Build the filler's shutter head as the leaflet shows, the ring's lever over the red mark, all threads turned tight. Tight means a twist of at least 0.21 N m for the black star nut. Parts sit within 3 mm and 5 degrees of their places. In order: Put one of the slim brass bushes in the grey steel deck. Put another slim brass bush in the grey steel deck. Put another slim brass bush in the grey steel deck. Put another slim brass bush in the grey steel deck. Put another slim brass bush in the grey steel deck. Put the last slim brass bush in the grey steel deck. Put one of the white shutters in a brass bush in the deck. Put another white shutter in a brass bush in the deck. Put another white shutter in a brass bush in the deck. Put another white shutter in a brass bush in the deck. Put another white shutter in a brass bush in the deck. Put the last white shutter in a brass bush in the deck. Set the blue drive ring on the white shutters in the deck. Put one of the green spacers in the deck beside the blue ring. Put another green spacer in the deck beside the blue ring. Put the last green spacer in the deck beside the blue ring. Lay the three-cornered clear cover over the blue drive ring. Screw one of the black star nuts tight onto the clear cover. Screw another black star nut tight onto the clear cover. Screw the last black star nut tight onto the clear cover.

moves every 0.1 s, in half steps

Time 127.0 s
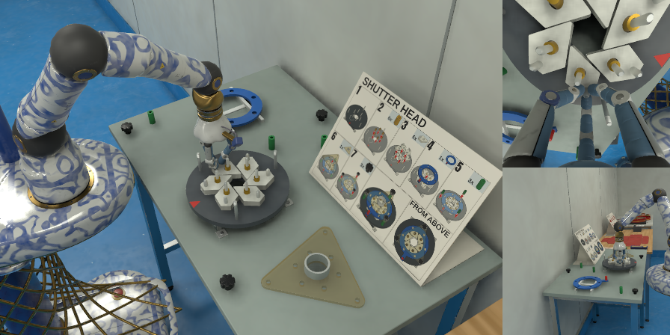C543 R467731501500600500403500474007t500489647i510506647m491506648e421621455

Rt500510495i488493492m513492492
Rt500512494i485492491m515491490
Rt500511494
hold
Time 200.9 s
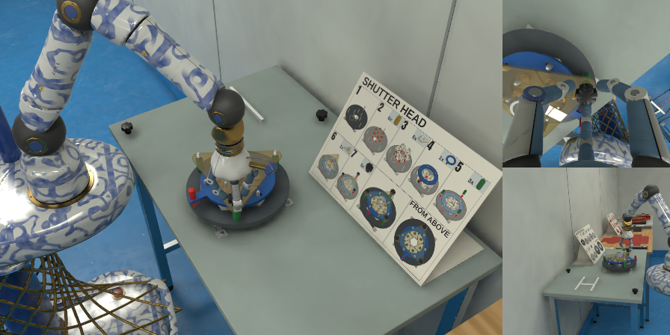C543 R481720459500600500423500436038t500472647i524513646m476513647e417613484

R500498500500380500500
R500500500500380500500t500499500i501501501e493498468
R500500500500380500500
R501500498500382500500
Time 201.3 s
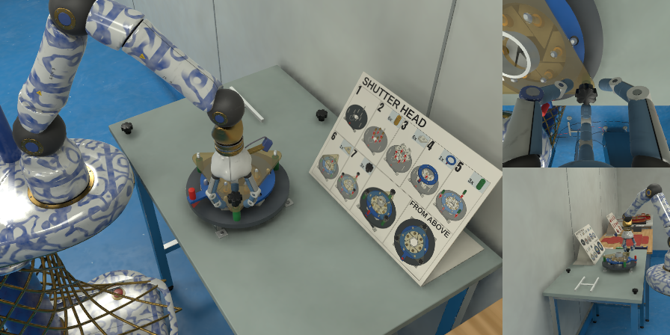C543 R481720459500600500512500401046t500469647i527515647m473515647e416613478

R500500500500380500500
R500500500500380500500
R500498500500382500500
R500498500500380500500
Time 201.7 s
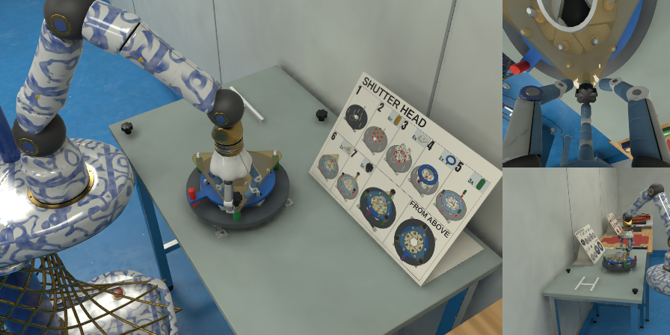C543 R481720459500600500584500446046t500469647i527515647m473515647e415612474

R500500500500380500500
R500500500500382500500
R500500500500382500500
R500500500498380499500
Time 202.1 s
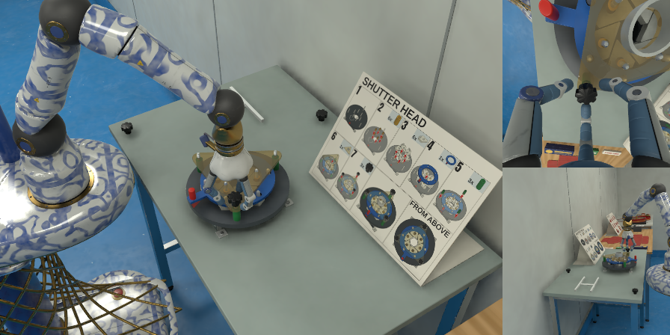C543 R481720459500600500598500520046t500469647i527515647m473515647e414613469

R500500500498380499500
R500500500500380500500
R500500500500380500500
R500500500498380499500t500503500i497498500m503499500
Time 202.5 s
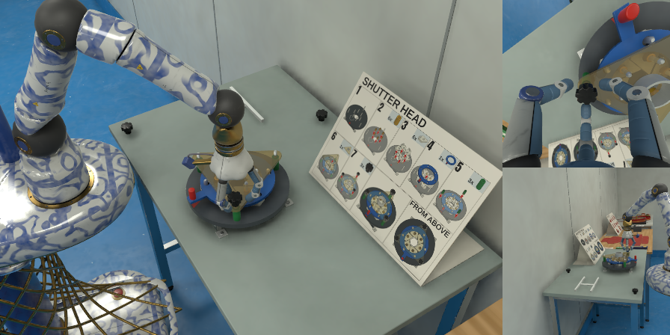C543 R481720459500600500536500593046t500469647i527515647m473515647e413613465

R500498500498380499500t500505500i495497500m505498500
R500498500500382500500t500505500i495497500m505497500
R500500500500380500500t500505500i495497500m505497500e496506467
R500500500500388500500t500505500i495497500m505497500
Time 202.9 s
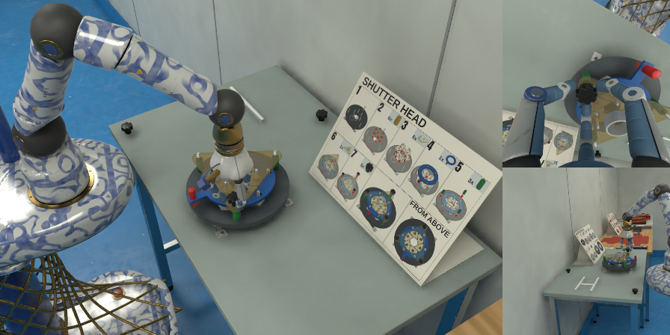C543 R481720459500600500451500587034t500475647i522512647m478512647e412614459

R498500499500430500500t500505500i495497500m505497500
R500500500500474500500t500505500i499500500m501500500
R500500500t500503499i495496498m506498498
Rt500507497i490493495m511495495
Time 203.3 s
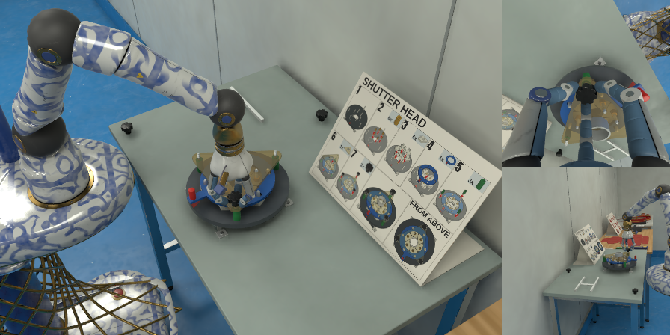C543 R481720459500600500426500568030t500478647i520512648m480511648e412615457

R500500500500508500500t500510495i485490492m516492492
R500500500500550500500
R500500500500594500500t500510495
R500498500500616500500m514491493
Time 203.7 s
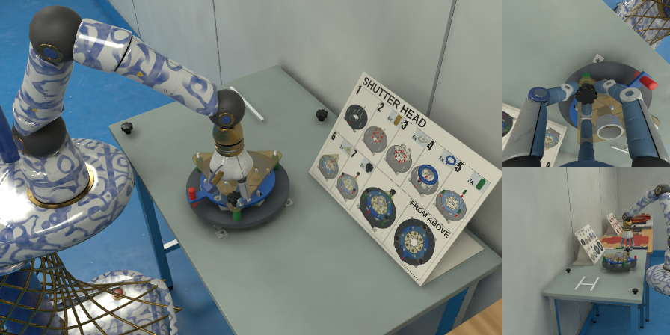C543 R481720459500600500445500583027t500479646i519511647m482512647e413614459

R500498500500620500500
R500500500500620500500
R500500500500622500500
R500498500502622501500
